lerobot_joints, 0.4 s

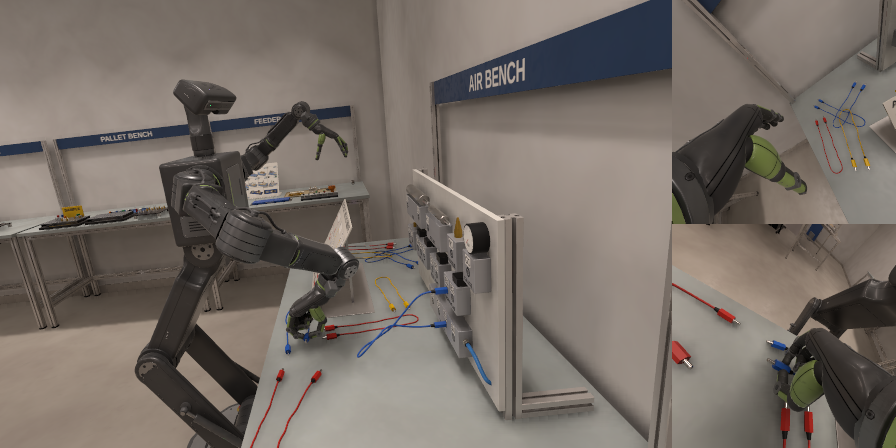R joints 73 58 -106 101 -78 89 49, 288 -312 21, -3 -6 -100, -99 13 3, 0, tips 18 35 105, 19 57 107, 7 43 68, -10 40 60, -21 40 54. L joints 106 86 -69 104 89 -91 18, 405 448 412, -1 -1 -100, -100 1 1, 96, tips 15 12 123, 21 -106 124, 4 -106 125, -13 -107 122, -28 -104 102. Torso joints 458. Base. Camera 398 -1228 554, 0 97 -25, 99 -2 -11
{"right_j1.pos": 72.5, "right_j2.pos": 58.1, "right_j3.pos": -106.1, "right_j4.pos": 100.9, "right_j5.pos": -77.6, "right_j6.pos": 88.6, "right_j7.pos": 49.1, "right_grip.pos": 0, "right_thumb_x.pos": 18.3, "right_thumb_y.pos": 35.2, "right_thumb_z.pos": 105.4, "right_index_x.pos": 18.8, "right_index_y.pos": 57.1, "right_index_z.pos": 107.5, "right_middle_x.pos": 6.6, "right_middle_y.pos": 43.4, "right_middle_z.pos": 67.5, "right_ring_x.pos": -9.7, "right_ring_y.pos": 40.5, "right_ring_z.pos": 59.9, "right_little_x.pos": -21.1, "right_little_y.pos": 39.8, "right_little_z.pos": 54.2, "left_j1.pos": 106.2, "left_j2.pos": 86.4, "left_j3.pos": -68.7, "left_j4.pos": 104.5, "left_j5.pos": 89.4, "left_j6.pos": -91.1, "left_j7.pos": 17.7, "left_grip.pos": 100, "left_thumb_x.pos": 15.1, "left_thumb_y.pos": 12.0, "left_thumb_z.pos": 123.1, "left_index_x.pos": 21.1, "left_index_y.pos": -105.6, "left_index_z.pos": 124.2, "left_middle_x.pos": 4.0, "left_middle_y.pos": -106.2, "left_middle_z.pos": 125.3, "left_ring_x.pos": -12.5, "left_ring_y.pos": -106.9, "left_ring_z.pos": 121.5, "left_little_x.pos": -28.1, "left_little_y.pos": -104.4, "left_little_z.pos": 102.2, "t1.pos": 457.7, "forward.pos": 0.0, "left.pos": 0.0, "turn_left.pos": 0.0}

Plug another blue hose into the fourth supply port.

{"right_j1.pos": 77.7, "right_j2.pos": 63.9, "right_j3.pos": -104.3, "right_j4.pos": 108.4, "right_j5.pos": -80.2, "right_j6.pos": 92.3, "right_j7.pos": 46.7, "right_grip.pos": 0, "right_thumb_x.pos": 18.3, "right_thumb_y.pos": 45.0, "right_thumb_z.pos": 100.5, "right_index_x.pos": 20.5, "right_index_y.pos": 46.0, "right_index_z.pos": 101.6, "right_middle_x.pos": 6.6, "right_middle_y.pos": 44.4, "right_middle_z.pos": 63.6, "right_ring_x.pos": -9.7, "right_ring_y.pos": 41.5, "right_ring_z.pos": 56.9, "right_little_x.pos": -21.1, "right_little_y.pos": 40.8, "right_little_z.pos": 52.2, "left_j1.pos": 106.3, "left_j2.pos": 86.5, "left_j3.pos": -68.6, "left_j4.pos": 104.6, "left_j5.pos": 89.5, "left_j6.pos": -91.1, "left_j7.pos": 17.7, "left_grip.pos": 100, "left_thumb_x.pos": 15.0, "left_thumb_y.pos": 12.0, "left_thumb_z.pos": 123.1, "left_index_x.pos": 21.1, "left_index_y.pos": -105.6, "left_index_z.pos": 124.2, "left_middle_x.pos": 4.0, "left_middle_y.pos": -106.2, "left_middle_z.pos": 125.3, "left_ring_x.pos": -12.6, "left_ring_y.pos": -106.9, "left_ring_z.pos": 121.5, "left_little_x.pos": -28.1, "left_little_y.pos": -104.4, "left_little_z.pos": 102.2, "t1.pos": 457.8, "forward.pos": 0.0, "left.pos": 0.0, "turn_left.pos": 0.0}
